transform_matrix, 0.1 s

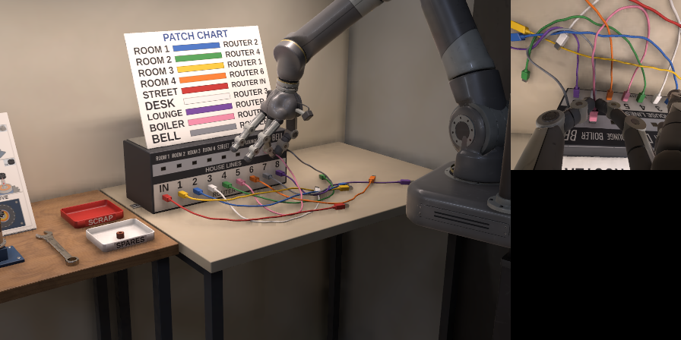R 636 -21 128, 22 -1 -98, 21 98 3, 0, tips 0 -14 176, 30 120 160, 0 8 178, -30 121 160. Base. Camera -401 1374 604, 59 -75 -29, -78 -62 0
matrix: -0.955 0.206 0.215 0.636 0.208 0.978 -0.011 -0.021 -0.213 0.035 -0.977 0.128; gripper: 0.000; thumb: 0.000 -0.014 0.176; index: 0.030 0.120 0.160; middle: 0.000 0.008 0.178; ring: -0.030 0.121 0.160
base: 0.000 0.000 0.000

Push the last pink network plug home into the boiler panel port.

matrix: -0.955 0.205 0.216 0.638 0.208 0.978 -0.011 -0.021 -0.214 0.034 -0.976 0.128; thumb: 0.000 0.021 0.155; index: 0.030 0.112 0.166; middle: 0.000 -0.040 0.142; ring: -0.030 0.113 0.166
